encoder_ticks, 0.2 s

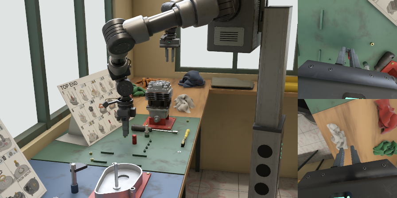R joints 103 41 -119 110 -68 3 -124, 489 -310 1088, 0 0 -100, 98 18 0, 20. L joints 74 37 -121 94 -50 -15 -18, 448 304 867, 0 0 -100, 29 -96 0, 14. Torso joints 921. Base. Camera -261 1545 1435, 41 -87 -28, -90 -43 -1
3222,2519,692,3295,1277,2077,638,20,2891,2468,666,3120,1484,1872,1846,14,921,0,0,2048

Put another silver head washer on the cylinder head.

3222,2520,692,3295,1277,2077,638,20,2943,2423,672,3209,1422,1858,1894,12,921,0,0,2048
